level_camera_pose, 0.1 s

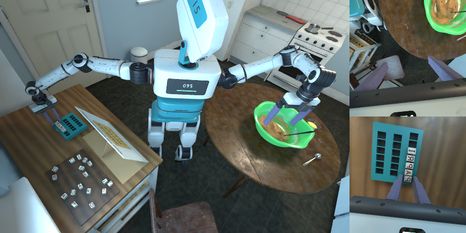R -648 955 700, 10 99 -7, -63 1 -78, 32. L 567 574 510, 0 100 0, 100 0 7, 128. Base. Camera 1003, 9 75 65, 99 -12 0
R338739425510599493437501422032 L642643377500600500600500507128 B500500500

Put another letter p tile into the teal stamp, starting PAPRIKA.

R338738425
